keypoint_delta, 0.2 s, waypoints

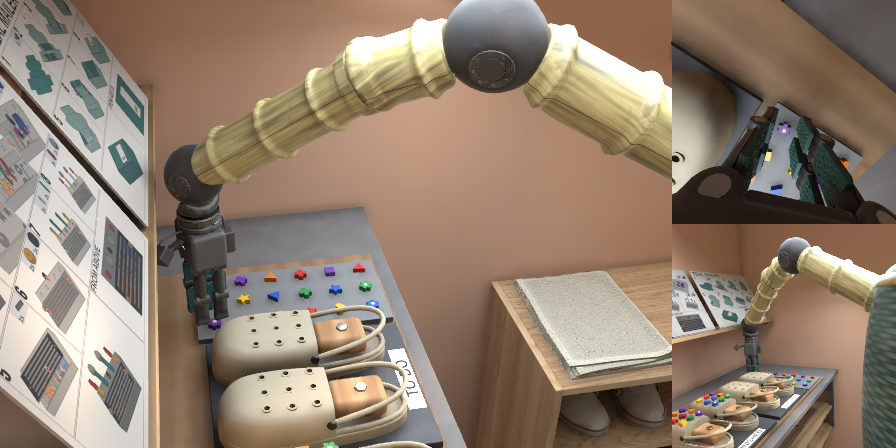R -201 799 1057, 0 100 -1, -46 1 89, 27. Camera 870, 0 52 85, 100 0 0

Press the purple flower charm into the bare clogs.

R496508500501501501498501500
